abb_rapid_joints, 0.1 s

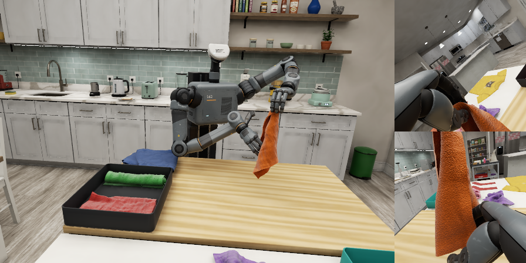R joints 13 11 -55 124 -29 -83 106, 489 60 981, 45 58 -68, 83 -56 6, 36, tips 17 20 124, 26 73 125, 6 73 125, -15 73 121. L joints 136 81 -135 123 32 9 80, 554 41 1186, 28 -41 -87, -49 72 -50, 1, tips 19 -42 122, 25 -60 125, 6 -58 125, -13 -54 121. Torso joints 639. Base. Camera 1382 -715 1388, -87 40 -28, 41 91 3
T_ROB_R: MoveAbsJ [13.4,10.9,-54.8,123.8,-28.9,-82.8,106.5], vmax, fine, tool0;
T_ROB_R: g_MoveTo 36.4;
T_ROB_R: Set_thumb [16.8,20.4,123.5];
T_ROB_R: Set_index [25.9,73.1,124.7];
T_ROB_R: Set_middle [5.6,73.4,124.7];
T_ROB_R: Set_ring [-14.9,72.9,121.0];
T_ROB_L: MoveAbsJ [136.1,81.3,-135.3,122.8,32.1,9.0,80.2], vmax, fine, tool0;
T_ROB_L: g_MoveTo 1.3;
T_ROB_L: Set_thumb [18.8,-41.6,121.7];
T_ROB_L: Set_index [24.7,-60.4,124.8];
T_ROB_L: Set_middle [5.6,-58.5,124.6];
T_ROB_L: Set_ring [-13.2,-53.9,120.7];
Set_torso [638.8];
Set_base [0.0,0.0,0.0];

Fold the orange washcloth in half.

T_ROB_R: MoveAbsJ [16.8,9.5,-57.0,121.1,-30.8,-88.5,110.5], vmax, fine, tool0;
T_ROB_R: g_MoveTo 36.5;
T_ROB_R: Set_thumb [16.8,19.8,123.5];
T_ROB_R: Set_index [26.1,72.9,124.7];
T_ROB_R: Set_middle [5.6,74.0,124.7];
T_ROB_R: Set_ring [-14.8,73.5,121.0];
T_ROB_L: MoveAbsJ [136.1,81.3,-135.4,122.8,32.0,9.1,80.2], vmax, fine, tool0;
T_ROB_L: g_MoveTo 0.0;
T_ROB_L: Set_thumb [18.7,-53.4,117.5];
T_ROB_L: Set_index [23.7,-50.3,121.4];
T_ROB_L: Set_middle [5.6,-54.0,122.5];
T_ROB_L: Set_ring [-13.3,-53.8,120.7];
